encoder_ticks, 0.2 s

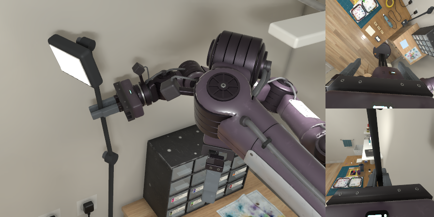R joints 78 66 -64 95 -32 3 -102, 698 -237 1409, 81 52 -28, 57 -82 13, 14. L joints 170 20 -139 82 60 115 -83, 364 98 1613, 0 0 -100, 0 -100 0, 110. Torso joints 931. Camera 373 618 2097, 13 -80 -59, -97 -22 8
2941,2801,1322,3134,1685,2082,890,14,3984,2275,463,2981,2726,3359,1103,110,931

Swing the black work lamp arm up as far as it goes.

2917,2835,1335,3144,1718,2110,912,0,3985,2273,465,2981,2724,3358,1104,110,931
